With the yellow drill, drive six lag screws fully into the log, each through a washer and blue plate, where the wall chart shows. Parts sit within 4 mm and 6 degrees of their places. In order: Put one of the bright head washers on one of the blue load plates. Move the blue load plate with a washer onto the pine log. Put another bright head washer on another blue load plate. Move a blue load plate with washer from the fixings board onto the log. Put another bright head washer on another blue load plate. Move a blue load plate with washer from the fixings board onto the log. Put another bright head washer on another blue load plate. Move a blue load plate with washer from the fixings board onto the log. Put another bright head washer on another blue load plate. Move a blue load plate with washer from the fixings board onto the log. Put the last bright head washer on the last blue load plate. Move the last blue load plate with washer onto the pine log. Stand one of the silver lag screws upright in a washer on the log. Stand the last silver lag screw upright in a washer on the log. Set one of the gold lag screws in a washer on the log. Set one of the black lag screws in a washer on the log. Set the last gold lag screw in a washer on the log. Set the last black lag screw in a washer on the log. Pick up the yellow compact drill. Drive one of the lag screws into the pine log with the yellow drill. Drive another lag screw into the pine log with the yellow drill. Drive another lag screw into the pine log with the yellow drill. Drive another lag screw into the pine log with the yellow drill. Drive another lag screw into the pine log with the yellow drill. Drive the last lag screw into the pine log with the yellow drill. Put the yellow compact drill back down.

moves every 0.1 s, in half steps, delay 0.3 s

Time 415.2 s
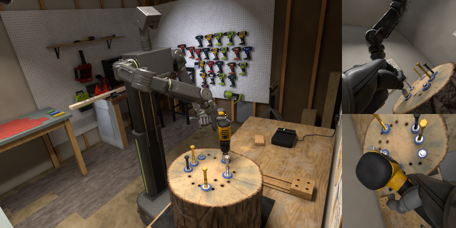C523 R555620472588538472457589486004t528528594i520555585m504536575r492530570l476543568e461550478 L527634502494557418504582557000t529445586i517465554m505466554r492468549l482468546e525620625

R492492506l505492469 Ll500501500
Rl505492470
Rl506491470 L498500504
Rl505492469
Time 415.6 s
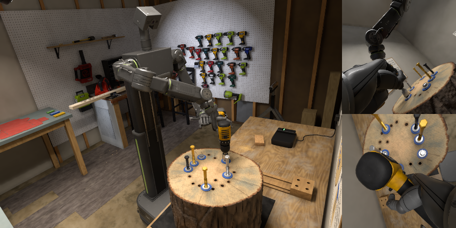C523 R555620472588538472457589486004t528528594i520555585m504536575r492530570l476543568e461550478 L527634502494557418504582557000t529445586i517465554m505466554r492468549l482468546e525620625

hold
R492492506l506492470
Rl506490470
Rl505492469 Ll500499500
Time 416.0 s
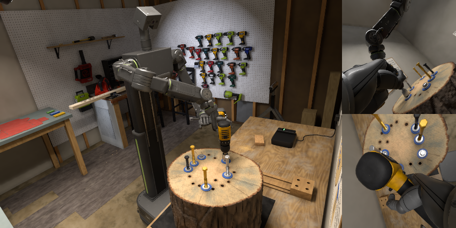C523 R555620472588538472457589486004t528528594i520555585m504536575r492530570l476543568e461550478 L527634502495557418504582557000t529445586i517465554m505466554r492468549l482469546e525620625

Rl505492470
Rl506491470
Rl505492469
hold
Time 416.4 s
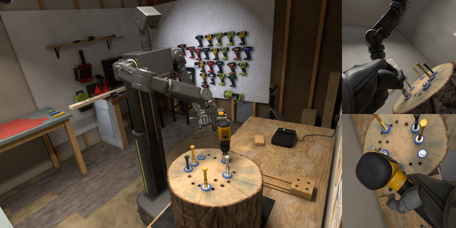C523 R555620472588538472457589485004t528528594i520555585m504536575r492530570l476543568e461551478 L527635502494557418504582557000t529445586i517465554m505466554r492468549l482469546e525620625

Rl505492470
Rl506490470
Rl505492469
Rl505492470
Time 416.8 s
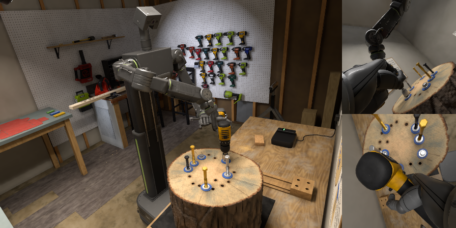C523 R555620472588538472457589486004t528528594i520555585m504536575r492530570l476543568e461551478 L527635502494557418504582557000t529445586i517465554m505466554r492468549l482468546e525620625

Rl506491470
Rl505492469 Ll500501501
Rr499506468
Rl505492470
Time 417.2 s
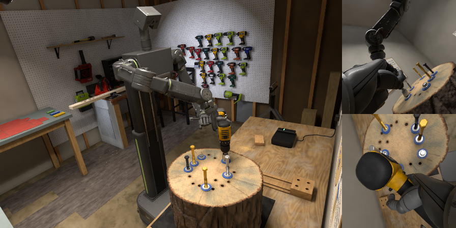C523 R555620472588538472457589486004t528528594i520555585m504536575r492530570l476543568e461551478 L527635502494557418504582557000t529445586i517465554m505466554r492468549l482468546e525620625

Rl506490470
Rl505492469
Rl505492470
R492486506l506491470 L496492502l500499499
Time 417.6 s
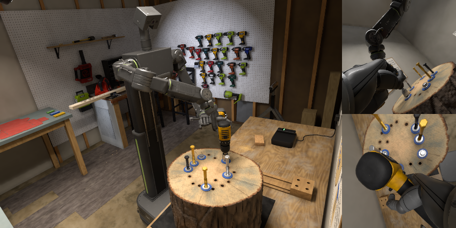C523 R555620472588538472457589486004t528528594i520555585m504536575r492530570l476543568e461551478 L527635502495557418504582557000t529445586i517465554m505466554r492468549l482469546e525620625

R492480506l505492469 L496486504
R492472506 L496480504
R492466504l506492470e500482500 L496474504e516494495
R494468504l506490470e500482500 L496478504e524490497
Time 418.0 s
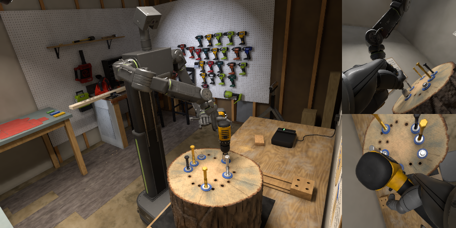C523 R555620471588538472457589486004t528528594i520555585m504536575r492530570l476543568e461550478 L527634502494557418504582557000t529445586i517465554m505466554r492468549l482469546e525620625

Rl505492469e502488500 Le518492497
Rl506492470
Rl506491470
Rl505492469
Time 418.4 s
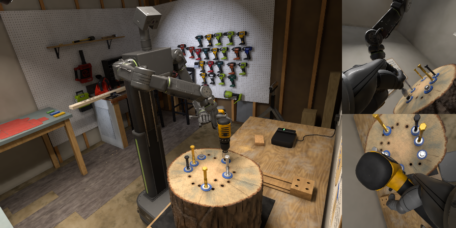C523 R555616471588538473457589485004t528528594i520555585m504536575r492530570l476543568e461548478 L526631502494557418504582557000t529445586i517465554m505466554r492468549l482468545e528619626

Ll500501500
Rl505492470
Rl506490470
Ri496480475m500497472r499506469
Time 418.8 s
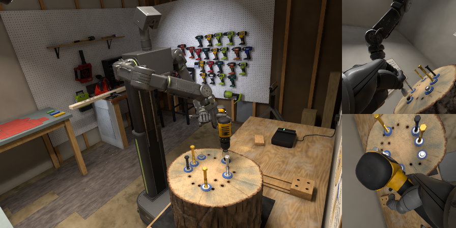C523 R555616471588538473457589485004t528528594i520555585m504536575r492530570l476543568e461548478 L526631502494557418504582557000t529445586i517465554m505466554r492468549l482468545e529619625

Ri498494501
Ri498494502 Ll501500501
Ri498494502
Ri498494502
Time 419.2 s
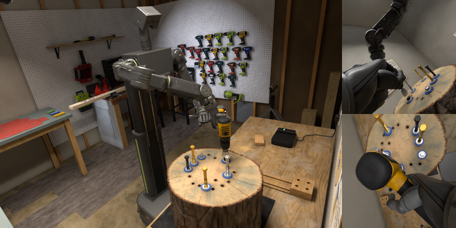C523 R555616471588538473457589485004t528528594i520555585m504536575r492530570l476543568e461548478 L526631502494557418504582557000t529445586i517465554m505466554r492468549l481469546e529619626

Ri499494502m500496478 Ll500499500
hold
hold
hold
